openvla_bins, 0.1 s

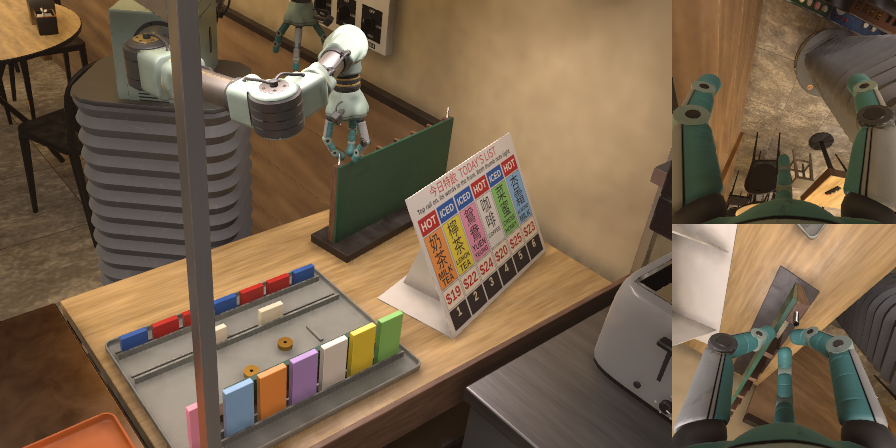R 28 -155 1609, 4 88 47, -71 -31 63, 19, tips 0 -20 146, 13 9 145, -14 9 144. L -98 -456 1967, -5 84 54, -9 53 -84, 142, tips 0 82 147, 71 -41 147, -71 -41 147. Base. Camera 974, 5 -84 -54

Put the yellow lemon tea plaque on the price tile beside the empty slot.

128 128 128 128 128 128 43 128 128 128 129 128 129 126 128 129 128 128 128 128 128 128 255 128 128 128 128 128 128 128 128 128 128 128 128
